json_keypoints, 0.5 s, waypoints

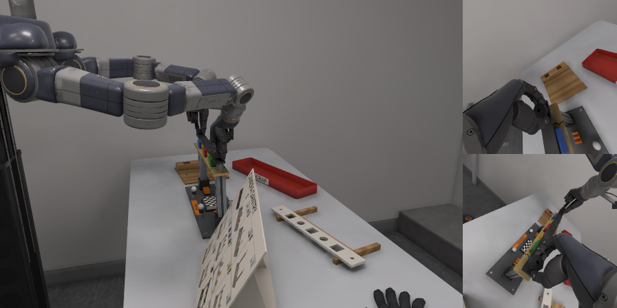R 551 -86 1018, 0 0 -100, -16 99 0, 26, tips 14 24 124, 24 67 125, 6 63 124, -10 42 56, -22 42 51. L 550 264 1019, 1 0 -100, 15 -99 0, 26, tips 15 -24 124, 24 -63 125, 6 -67 125, -10 -43 56, -22 -42 51. Base. Camera 333 -1144 1340, 22 93 -29, 97 -24 -2
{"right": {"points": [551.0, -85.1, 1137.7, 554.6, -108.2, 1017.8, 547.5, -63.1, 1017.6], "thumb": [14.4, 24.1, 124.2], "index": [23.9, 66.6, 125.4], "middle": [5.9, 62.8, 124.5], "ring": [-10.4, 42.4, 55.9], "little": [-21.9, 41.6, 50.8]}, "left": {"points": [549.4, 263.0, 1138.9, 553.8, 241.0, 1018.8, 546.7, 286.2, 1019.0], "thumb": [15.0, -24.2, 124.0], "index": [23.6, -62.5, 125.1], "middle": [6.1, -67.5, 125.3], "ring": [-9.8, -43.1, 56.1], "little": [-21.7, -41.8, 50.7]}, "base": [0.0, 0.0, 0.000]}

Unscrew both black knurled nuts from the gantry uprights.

{"right": {"points": [550.0, -85.4, 1138.0, 552.9, -101.9, 1018.1, 547.9, -71.4, 1017.8], "thumb": [15.3, 32.0, 122.3], "index": [22.9, 61.5, 124.4], "middle": [5.9, 59.7, 123.5], "ring": [-10.6, 42.6, 55.5], "little": [-21.2, 40.8, 51.5]}, "left": {"points": [548.4, 261.9, 1138.7, 551.1, 246.1, 1018.7, 545.5, 277.7, 1018.7], "thumb": [15.0, -31.1, 122.1], "index": [23.6, -59.5, 124.1], "middle": [6.1, -61.4, 123.4], "ring": [-10.1, -42.6, 56.0], "little": [-21.3, -41.9, 50.7]}, "base": [-0.7, -0.6, 0.000]}
